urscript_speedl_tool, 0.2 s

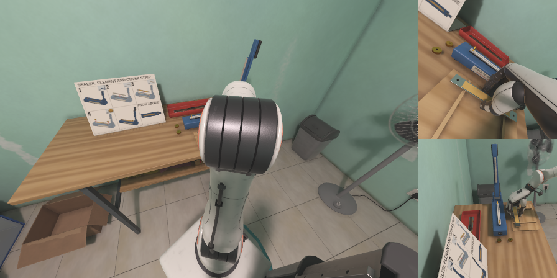R 49 533 657, 0 100 2, -29 -2 96, 25, tips 19 47 179, 32 93 180, 5 93 180, -13 49 91, -29 50 83. Base. Camera 566, 0 68 73, 100 0 0

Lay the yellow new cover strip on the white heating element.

speedl(in_tool([0.000, -0.002, -0.027, 0.00, 0.00, 0.00]), a=5)
rq_move(237)
set_thumb([0.000, 0.000, 0.000])
set_index([0.000, 0.000, 0.000])
set_middle([0.000, 0.000, 0.000])
set_ring([0.000, 0.000, 0.000])
set_little([0.000, 0.000, 0.000])
set_base([0.000, 0.000, 0.00])
